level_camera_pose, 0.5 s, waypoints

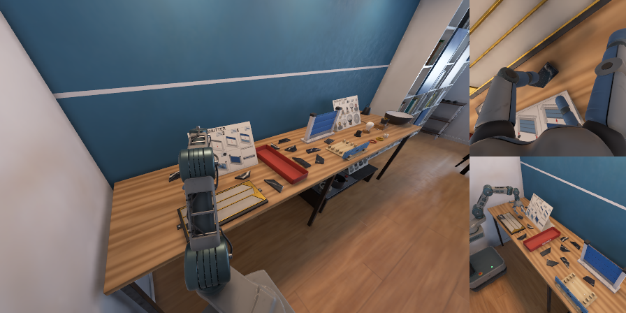R -157 583 637, 0 100 2, -66 -2 75, 52, tips 0 -36 158, 124 0 138, 0 36 157, -124 0 138. Base. Head -34 34. Camera 1430, 0 57 82, 100 0 0
R461646409500600502434498575052t500500500i500500500m500500500r500500500 B500500500 E500500

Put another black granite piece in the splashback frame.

R461653411500600500428500569053t500499500m500501500r501500500
